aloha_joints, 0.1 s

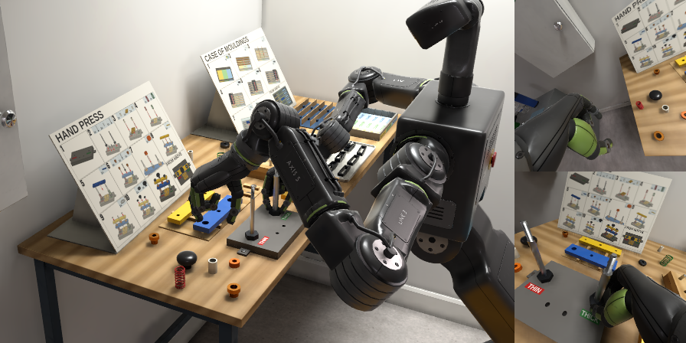R joints 81 34 -101 128 32 -67 114, 400 10 37, -2 42 -91, 100 5 0, 11, tips 15 29 124, 15 65 125, 6 45 62, -10 42 56, -22 41 51. L joints 126 98 -93 130 79 -94 48, 342 420 231, 0 -1 -100, -94 -34 0, 26, tips 15 -18 124, 15 -75 125, 6 -43 74, -10 -40 66, -22 -39 60. Torso joints 340. Base. Camera -176 1340 828, 39 -81 -43, -90 -44 2
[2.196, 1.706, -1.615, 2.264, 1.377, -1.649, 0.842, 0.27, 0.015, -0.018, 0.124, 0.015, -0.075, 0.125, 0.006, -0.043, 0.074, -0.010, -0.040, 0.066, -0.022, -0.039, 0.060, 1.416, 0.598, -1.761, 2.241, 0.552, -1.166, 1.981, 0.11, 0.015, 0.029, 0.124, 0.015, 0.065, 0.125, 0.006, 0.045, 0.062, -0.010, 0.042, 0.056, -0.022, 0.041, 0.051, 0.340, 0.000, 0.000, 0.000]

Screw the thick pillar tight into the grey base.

[2.196, 1.706, -1.616, 2.263, 1.377, -1.649, 0.842, 0.27, 0.015, -0.018, 0.125, 0.015, -0.076, 0.125, 0.006, -0.043, 0.075, -0.010, -0.040, 0.066, -0.022, -0.039, 0.060, 1.416, 0.597, -1.761, 2.239, 0.552, -1.167, 1.980, 0.00, 0.015, 0.028, 0.124, 0.015, 0.065, 0.125, 0.006, 0.044, 0.063, -0.011, 0.043, 0.056, -0.021, 0.041, 0.051, 0.340, 0.000, 0.000, 0.000]
